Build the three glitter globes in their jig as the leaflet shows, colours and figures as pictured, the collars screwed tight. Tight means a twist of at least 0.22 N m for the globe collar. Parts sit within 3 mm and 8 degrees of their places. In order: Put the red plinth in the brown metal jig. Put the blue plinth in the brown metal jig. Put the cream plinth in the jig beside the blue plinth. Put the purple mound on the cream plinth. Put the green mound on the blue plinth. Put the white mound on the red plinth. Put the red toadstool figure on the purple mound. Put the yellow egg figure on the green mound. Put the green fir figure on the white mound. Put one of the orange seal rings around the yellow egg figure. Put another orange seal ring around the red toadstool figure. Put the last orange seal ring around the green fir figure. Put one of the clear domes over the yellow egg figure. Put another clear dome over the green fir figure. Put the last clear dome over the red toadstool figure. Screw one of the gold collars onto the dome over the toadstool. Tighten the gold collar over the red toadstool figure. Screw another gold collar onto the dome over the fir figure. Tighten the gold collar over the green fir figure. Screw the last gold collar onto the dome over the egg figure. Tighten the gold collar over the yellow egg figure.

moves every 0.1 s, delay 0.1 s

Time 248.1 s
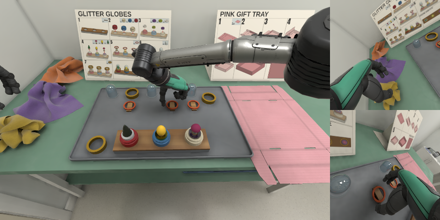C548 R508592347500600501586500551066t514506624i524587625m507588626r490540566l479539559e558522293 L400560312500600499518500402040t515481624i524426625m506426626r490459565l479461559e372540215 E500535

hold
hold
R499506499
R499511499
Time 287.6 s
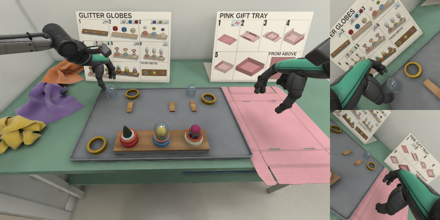C548 R570563317499600500487500599061t515509624i524585625m506585626r490540566l479539559e628531229 L442585364499600500485500401060t515491624i524416626m506416625r490460566l478461559e393518269 E500535

hold
hold
L500508500
L500516500
L500523500
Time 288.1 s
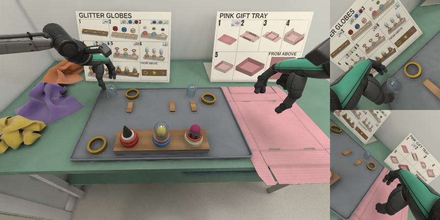C548 R570563317499600500487500599061t515509624i524585625m506585626r490540566l479539559e628531229 L442585364500600500485500401060t515491624i524416626m506416625r490460566l478461559e393519270 E500535

L500523500e502504503
L500520500
L500515500
L500508499
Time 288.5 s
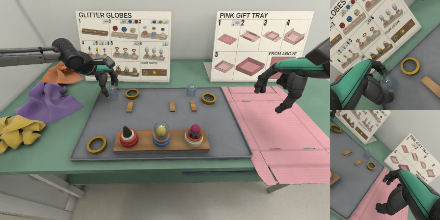C548 R570563316499600500487500599061t515509624i524585625m506585626r490540566l479539559e628531229 L442594364499600499485499401060t515491624i524416626m506416625r490460566l478461559e394521271 E500535

hold
hold
hold
L500500500t500494500i500505500m500506500
Lt500489500i500511500m500511500
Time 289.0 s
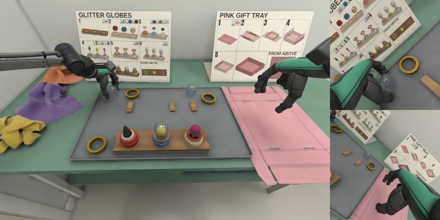C548 R570562316499600500487500599061t515509624i524585625m506585626r490540566l479539559e628531229 L442596363500600500485499401060t515491624i524416626m506416625r490460566l478461559e394522272 E500535

Lt500488500i500512500m500512500
Lt500489500i500512500m500512500
Lt500490500i500506500m500510500
Lt501499499i500502499m500501499
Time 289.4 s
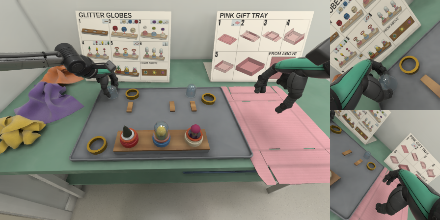C548 R570563316499600500487500599061t515509624i524585625m506585626r490540566l479539559e628531229 L442596364500600500485499401038t515480625i524427626m506427626r490460566l478461559e394522272 E500535

Lt501493498i499503499m500502498r500500498l500500499
Lt502487497i499506498m500504497r500500497l501500497
L500495500t501485497i499507499m500506498
L500487500t501485497i499508498m500507498r500500497
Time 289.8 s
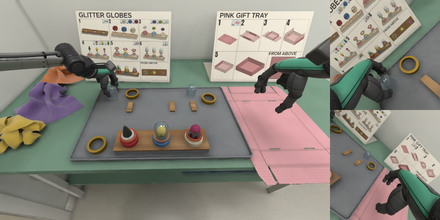C548 R570563316499600500487500599061t515509624i524585625m506585626r490540566l479539559e628531229 L442596364499600499485499401037t515480624i524428625m506428625r490460564l479461558e394522272 E500535

L500477500r500500497l500500498
L500469500l500500498
L500469499r500500497l500500498
L500475499i499508499r500500497l501499498
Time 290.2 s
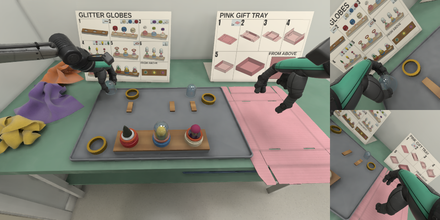C548 R570563316499600500487500599061t515509624i524585625m506585626r490540566l479539559e628531229 L442589364500600500485500401036t515479624i524429625m506429625r491460561l479460555e393520270 E500535

L501484500e500493498
Lr499499498l500499498e501494499
L500498500
hold
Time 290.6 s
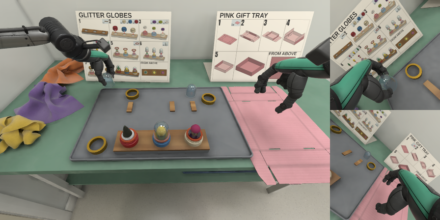C548 R570563316499600500487500599061t515509624i524585625m506585626r490540566l479539559e628531229 L442581364500600500485500401036t515479624i524429626m506429625r491460558l479459553e393517269 E500535

Lr500499499l500499498
L501499498
L505497491500501500500
L510494481500504500500r500499499
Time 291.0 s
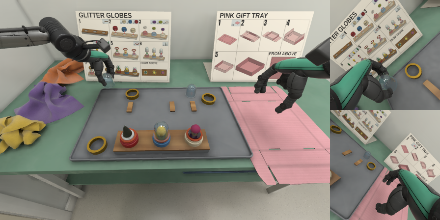C548 R570563316499600500487500599061t515509624i524585625m506585626r490540566l479539559e628531229 L442581363500600499485499401036t515479624i524429626m506429625r490459557l478458551e393517269 E500535

L516490468500509499500
L520487458500515499500
L524485451500520499500e482499475
L526484447499522499500e484499476
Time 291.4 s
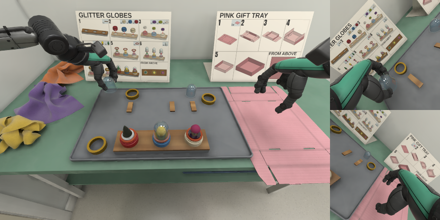C548 R570563316499600500487500599061t515509624i524585625m506585626r490540566l479539559e628531229 L449577350500600500470500405036t515479624i524429626m506429625r490458556l478458551e388517263 E500535

L528484445499523499500e486502478
L528484445499523499500e488503480
L527485445498523499500e490504483
L527485446498521499500e492501485
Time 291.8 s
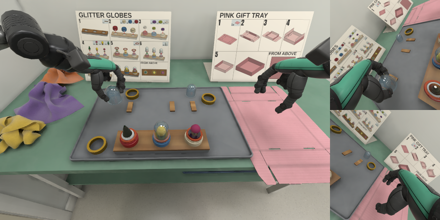C548 R570562316499600500487500599061t515509624i524585625m506585626r490540566l479539559e628531229 L461571328501600500442501418036t515479624i524429626m506429625r490458556l478458551e382517254 E500535

L526489448498517499500
L523496453498512499500
L517504466499507499500
L511509479
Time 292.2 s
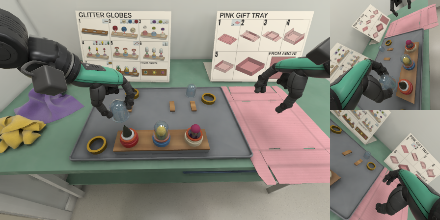C548 R570562316499600500487500599061t515509624i524585625m506585626r490540566l479539559e628531229 L470567308502600498426500433036t515479624i524429626m506429625r490458556l478458551e379518249 E500535

L505508491499501500500
hold
hold
hold
